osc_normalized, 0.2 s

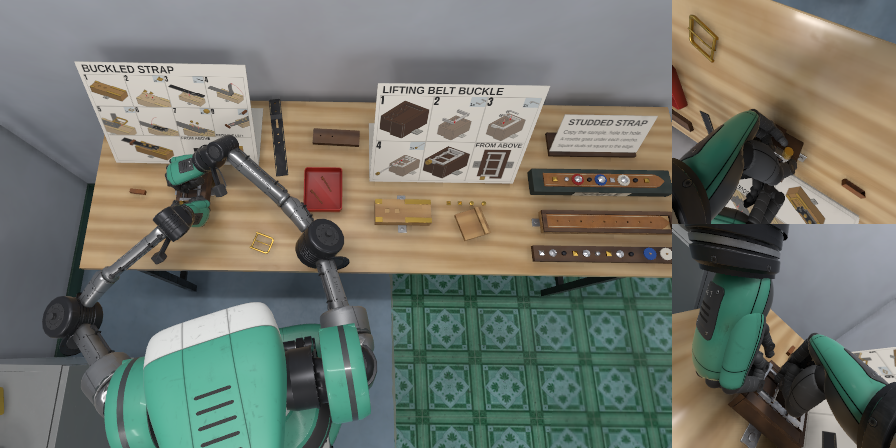R 600 149 61, -2 25 -97, -3 97 25, 0, tips 21 44 81, 18 41 121, 6 43 74, -10 40 66, -22 38 60. L 559 156 49, 71 46 -54, 12 67 73, 13, tips 16 -26 124, 15 -66 125, 6 -43 71, -10 -40 64, -22 -39 57. Base. Camera 121 -187 1149, 28 -5 -96, -17 -99 1

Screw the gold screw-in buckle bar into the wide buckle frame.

[0.000, 0.000, 0.000, 0.000, 0.000, 0.000, 1.00, 0.000, 0.000, 0.000, 0.000, 0.000, 0.000, 0.000, 0.000, 0.000, 0.000, 0.000, 0.000, 0.000, 0.000, 0.000, -0.007, 0.011, 0.005, -0.423, 0.081, 0.001, 0.67, -0.006, 0.006, 0.000, 0.000, -0.006, 0.002, 0.000, 0.001, 0.009, 0.001, 0.000, 0.008, 0.000, 0.000, 0.000, 0.000, 0.000, 0.000]
